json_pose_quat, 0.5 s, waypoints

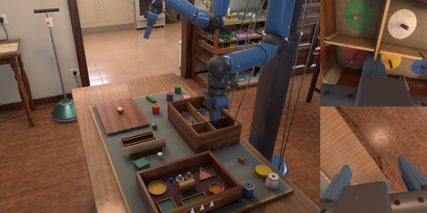R 471 -343 1022, 32 -10 -94, -31 -95 0, 94. L 345 339 852, 0 0 -100, 17 -99 0, 3. Base. Camera 726 1176 1436, -18 -85 -50, -98 21 -2
{"right": {"position": [0.471, -0.343, 1.022], "rotation": [0.027, 0.973, -0.152, 0.169], "gripper": 0.094}, "left": {"position": [0.345, 0.339, 0.852], "rotation": [0.002, -0.996, -0.085, 0.000], "gripper": 0.003}, "base": [0.000, 0.000, 0.000]}

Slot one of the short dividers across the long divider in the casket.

{"left": {"gripper": 0.014}}
